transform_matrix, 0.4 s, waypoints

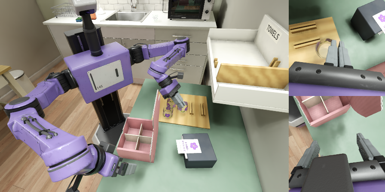R 615 -178 948, -9 42 -90, 87 47 14, 94. L 521 208 889, 68 19 -71, 28 -96 1, 6. Base. Camera 838 -204 1418, -62 39 -68, 58 82 -6
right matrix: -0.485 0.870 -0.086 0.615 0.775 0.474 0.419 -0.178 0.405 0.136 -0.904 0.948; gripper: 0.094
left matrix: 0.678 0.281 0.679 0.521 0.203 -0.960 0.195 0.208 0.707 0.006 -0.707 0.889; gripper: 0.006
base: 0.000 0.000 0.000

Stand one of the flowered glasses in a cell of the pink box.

right matrix: -0.486 0.870 -0.086 0.615 0.775 0.474 0.419 -0.178 0.405 0.137 -0.904 0.949
left matrix: 0.645 0.431 0.631 0.447 0.309 -0.903 0.300 0.164 0.699 0.002 -0.715 0.932; gripper: 0.000
